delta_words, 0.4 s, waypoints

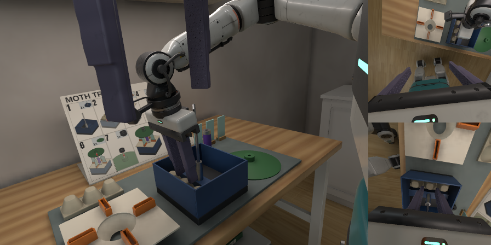R -23 278 468, 14 98 11, -62 0 78, 37. L -19 35 228, 0 100 0, 52 0 85, 128. Camera 364, -3 30 95, 100 10 0

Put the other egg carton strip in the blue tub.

R left 31 up 52 away 4 tipaway 2 cw 12 tipleft 4 open 3 L right 0
